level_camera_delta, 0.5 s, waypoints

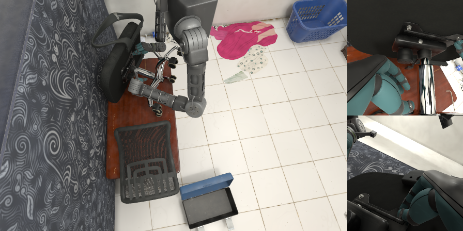R -261 1155 869, -91 9 -41, 1 -97 -23, 0, tips 17 41 124, 17 52 124, 6 45 62, -10 43 56. L -188 1173 675, 53 62 58, 82 -55 -17, 22, tips 15 -29 124, 21 -66 126, 4 -66 125, -12 -66 122. Base. Camera 1839, 1 94 34, 100 -1 0

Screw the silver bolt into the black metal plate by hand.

R496500502456497517500t499508497i500492497r500500500 L498500501500500500500t500500500i500500500m500500499r500501500 B500500500
